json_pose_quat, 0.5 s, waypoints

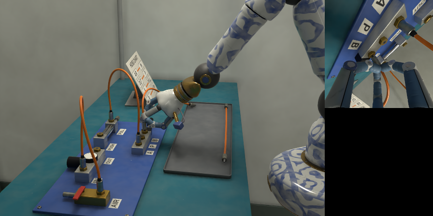R 609 -54 68, 76 -9 -65, 65 15 74, 1, tips 0 -4 127, 6 8 132, -12 2 137. Base. Camera 385 995 497, 15 -93 -34, -99 -15 0
{"arm": {"position": [0.609, -0.054, 0.068], "rotation": [0.345, 0.605, 0.676, 0.241], "gripper": 0.001, "thumb": [0.000, -0.004, 0.127], "index": [0.006, 0.008, 0.132], "middle": [-0.012, 0.002, 0.137]}, "base": [0.000, 0.000, 0.000]}

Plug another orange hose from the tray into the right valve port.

{"arm": {"position": [0.610, -0.055, 0.069], "rotation": [0.342, 0.607, 0.676, 0.239], "gripper": 0.000, "thumb": [0.000, -0.004, 0.129], "index": [-0.004, -0.002, 0.125], "middle": [0.007, -0.004, 0.124]}}
